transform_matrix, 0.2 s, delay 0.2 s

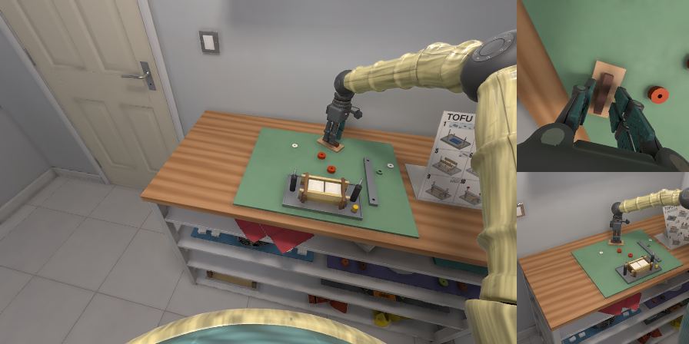R 961 -273 58, 0 0 -100, -71 70 0, 35. Base. Camera 133 3 640, 71 3 -70, 5 -100 0
matrix: -0.701 -0.713 -0.002 0.961 -0.713 0.701 0.001 -0.273 0.001 0.002 -1.000 0.058; gripper: 0.035
base: 0.000 0.000 0.000

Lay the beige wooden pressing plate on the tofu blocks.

matrix: -0.701 -0.713 0.000 0.961 -0.713 0.701 0.001 -0.272 -0.001 0.001 -1.000 0.041
